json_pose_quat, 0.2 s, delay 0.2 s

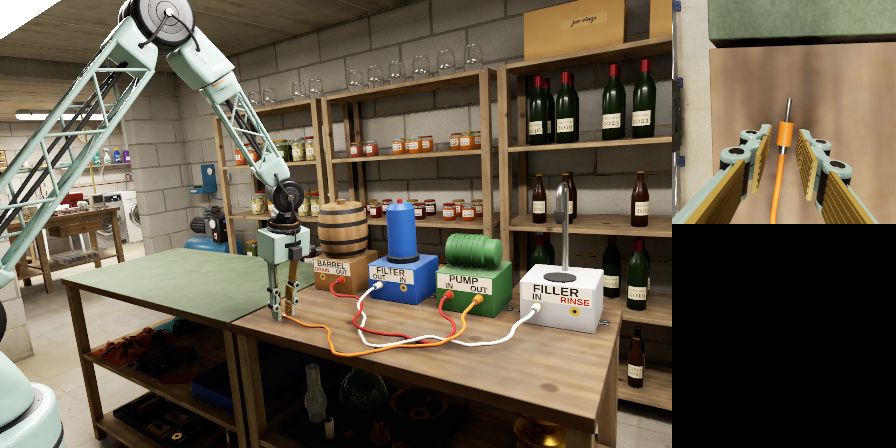R 710 -68 828, 3 19 -98, 98 -18 0, 32. Base. Camera -120 -923 1263, 78 60 -17, 60 -80 -8
{"arm": {"position": [0.710, -0.068, 0.828], "rotation": [0.061, -0.765, -0.637, -0.072], "gripper": 0.032}, "base": [0.000, 0.000, 0.000]}

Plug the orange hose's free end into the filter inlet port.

{"arm": {"gripper": 0.000}}
